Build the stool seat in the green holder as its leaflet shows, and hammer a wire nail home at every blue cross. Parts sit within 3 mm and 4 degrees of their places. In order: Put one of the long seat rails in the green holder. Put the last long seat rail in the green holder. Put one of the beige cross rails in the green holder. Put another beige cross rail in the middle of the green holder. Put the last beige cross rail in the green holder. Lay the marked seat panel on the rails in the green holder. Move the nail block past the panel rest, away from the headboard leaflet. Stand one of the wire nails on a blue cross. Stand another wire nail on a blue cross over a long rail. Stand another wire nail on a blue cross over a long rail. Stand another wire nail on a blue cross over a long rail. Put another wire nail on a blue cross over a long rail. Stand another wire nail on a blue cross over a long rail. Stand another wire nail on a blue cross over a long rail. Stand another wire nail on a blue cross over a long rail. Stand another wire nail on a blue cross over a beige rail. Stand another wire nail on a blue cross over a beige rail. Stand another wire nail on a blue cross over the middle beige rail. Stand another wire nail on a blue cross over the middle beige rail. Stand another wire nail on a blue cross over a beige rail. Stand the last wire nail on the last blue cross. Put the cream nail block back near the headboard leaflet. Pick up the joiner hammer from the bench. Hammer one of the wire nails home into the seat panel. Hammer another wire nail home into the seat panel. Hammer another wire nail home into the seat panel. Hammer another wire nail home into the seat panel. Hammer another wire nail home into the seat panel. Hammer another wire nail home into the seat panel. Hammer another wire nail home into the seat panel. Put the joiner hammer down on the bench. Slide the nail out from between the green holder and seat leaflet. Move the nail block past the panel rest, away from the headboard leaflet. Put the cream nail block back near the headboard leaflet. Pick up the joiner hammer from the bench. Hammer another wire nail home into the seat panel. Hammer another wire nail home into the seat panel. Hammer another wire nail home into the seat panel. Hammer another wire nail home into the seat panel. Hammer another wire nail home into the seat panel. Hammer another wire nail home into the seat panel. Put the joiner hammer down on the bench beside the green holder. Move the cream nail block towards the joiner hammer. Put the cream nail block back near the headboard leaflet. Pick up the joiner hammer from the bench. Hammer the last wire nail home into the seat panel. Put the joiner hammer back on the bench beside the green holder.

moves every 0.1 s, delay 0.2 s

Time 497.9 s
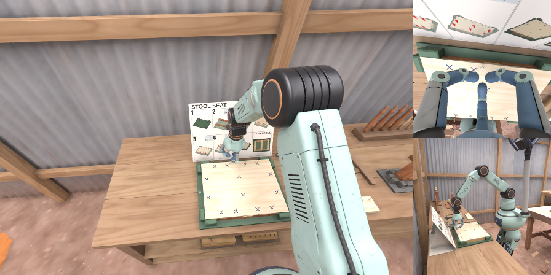C548 R528670376500600500594500466013t500485633i513508633m488508633e540544318 E495548

R500511500500501500500
hold
R500500500
hold
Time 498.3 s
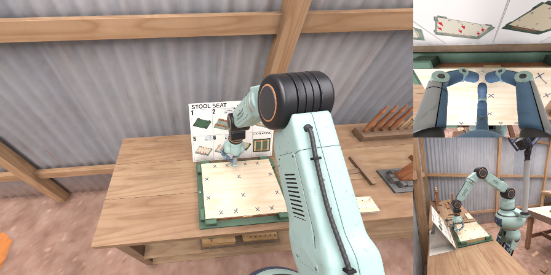C548 R528676376500600500591500458013t500485633i513508633m488508633e539547320 E495548

hold
R500501500
R500504501
R501506501
R501506501
R500505500
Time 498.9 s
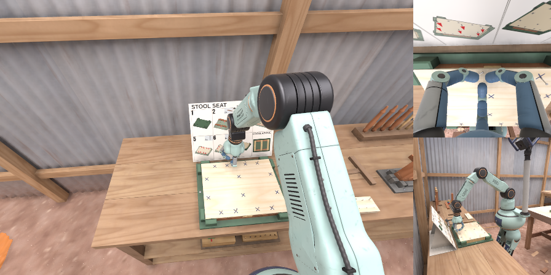C548 R528677376500600500591500458013t500485633i513508633m488508633e539548321 E495548

R500505500
R501505500
R501506501
R500505500
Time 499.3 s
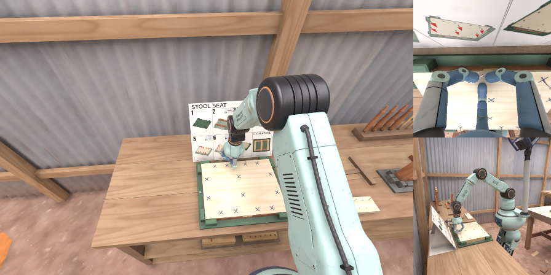C548 R529679377500600500591500458013t500485633i513508633m488508633e539550322 E495548

R500504500
R500504500
R500504500
R500504500
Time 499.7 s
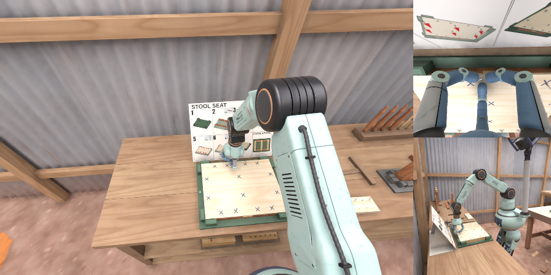C548 R529681377500600500591500458013t500485633i513508633m488508633e539551323 E495548

R500500500
Rt500500499
Rt500500499
hold
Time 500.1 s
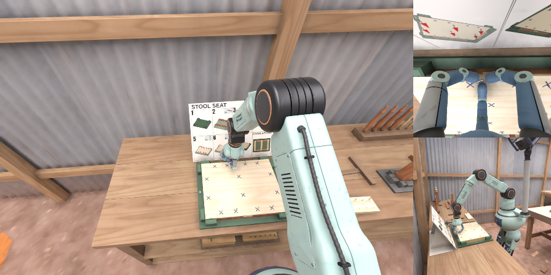C548 R529682377500600500591500458013t500486633i512508633m488507633e539552323 E495548

Rt500500501
Rt500500501
Rt500504501i496497500m504497500
Rt500505500
Rt500505500i495497500m505497500
Rt500505500i495497500m505497500
R500501500t500505500i495497500m505497500
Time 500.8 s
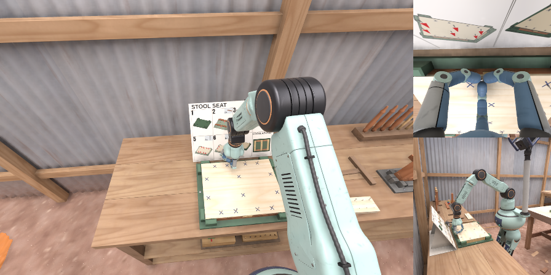C548 R529682377500600500591500458006t500489633i509505633m491505633e539552323 E495548

Rt500501499i499500499m501499499
Rt500503498i496498497m504498497
Rt500504496i495497495m505497495
Rt500504497
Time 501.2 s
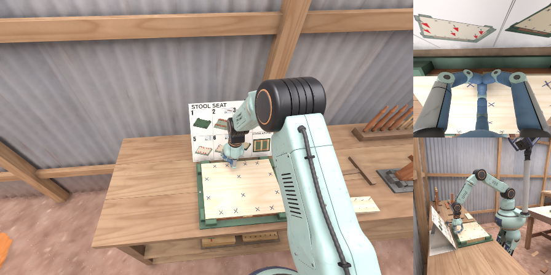C548 R529682377500600500591500458000t500492634i507504634m493504634e539552323 E495548

hold
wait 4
R500497500
R500493500
R500489500
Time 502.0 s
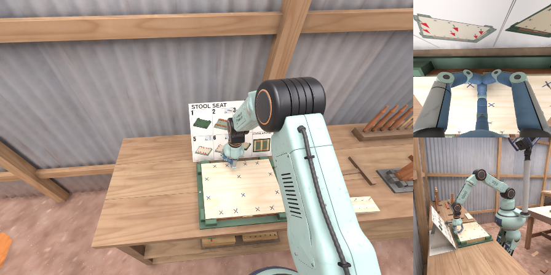C548 R529682377500600500591500458000t500492633i507504633m493504633e539552323 E495548

R500487500
R500485500
R500484500
R500490500
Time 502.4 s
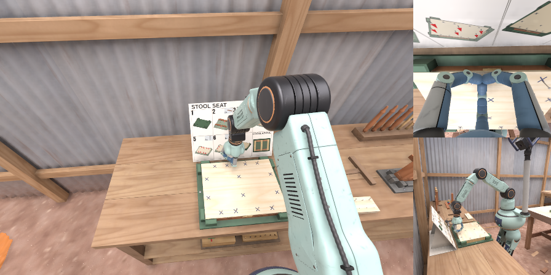C548 R529678377500600500591500458000t500492633i507504633m493504633e539549321 E495548

hold
hold
hold
hold
R500489500
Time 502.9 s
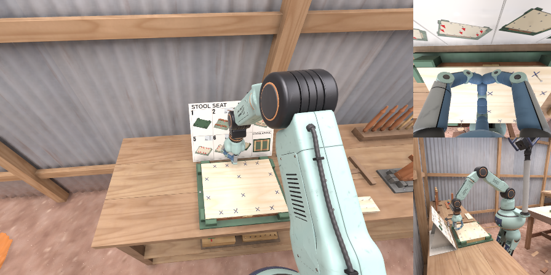C548 R529674377500600500591500458000t500492633i507504633m493504633e540546320 E495548

R500477500
R500464500
R502457498500499500500
R513463491500492500500
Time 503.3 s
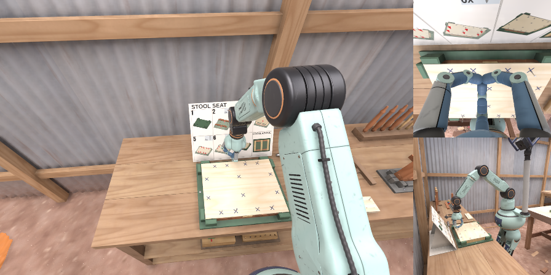C548 R529667377500600500591500458000t500492633i507504633m493504633e540543318 E495548

R525475484499485500500
R534487479499480500500
R538496476500477500500
R540500474500476499500
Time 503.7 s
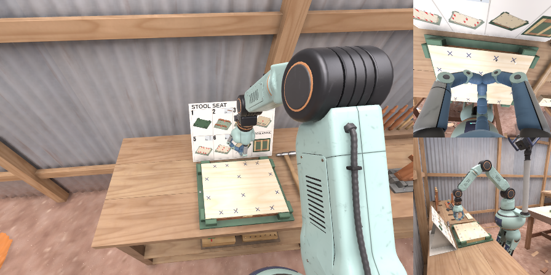C548 R536653372499600500596501472000t500492633i507504633m493504633e544532309 E495548

R540500474499477499500
R540500475499476500500
R540500475500476500500
R539500475500477500500
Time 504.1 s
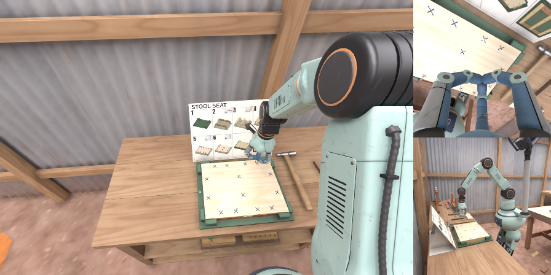C548 R554652361500600500600500508000t500492633i507504633m493504633e552526303 E495548

R539500475500476499500
R540500475499476499500
R539500475499476500500
R539500474500476500500
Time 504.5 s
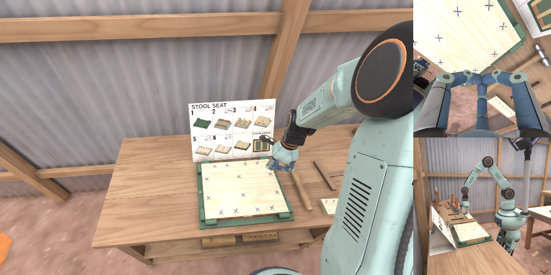C548 R572652350500600501590500543000t500492633i507504633m493504633e560522297 E495548

R539500475500476499500
R540500475500476499500
R540500475499476499500
R539500475499476499500
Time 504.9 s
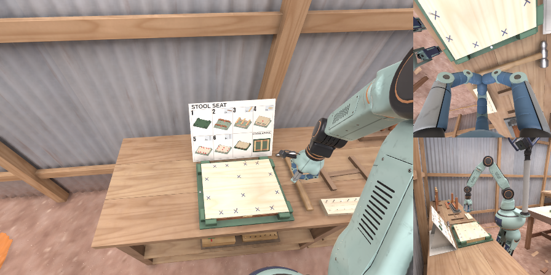C548 R589652339499600501569500572000t500492633i507504633m493504633e568520292 E495548

R539500475500476500500
R539501475500476500500
R538504476499477499500
R531516480499481499500
